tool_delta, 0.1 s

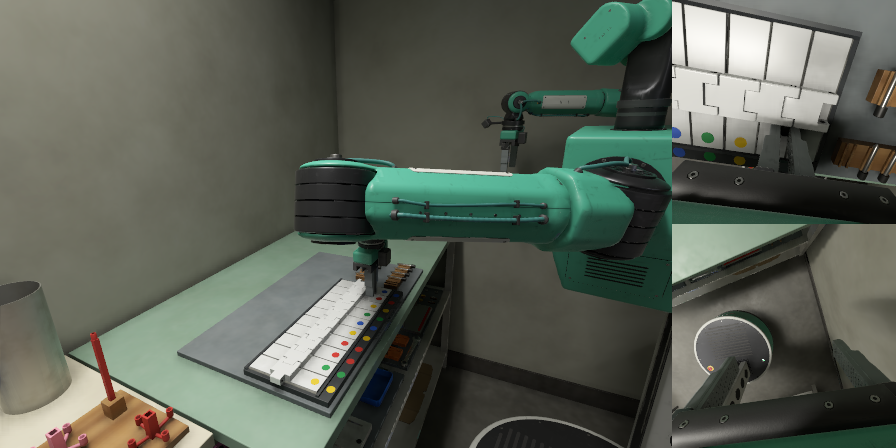R 591 198 1212, 0 100 0, 61 0 79, 110. L 72 423 776, 0 100 0, 47 0 88, 9. Base. Camera 465, -1 30 95, 100 4 0

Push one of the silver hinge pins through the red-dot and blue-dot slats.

R500500500500500500500 L500500500500500500512 B500500500
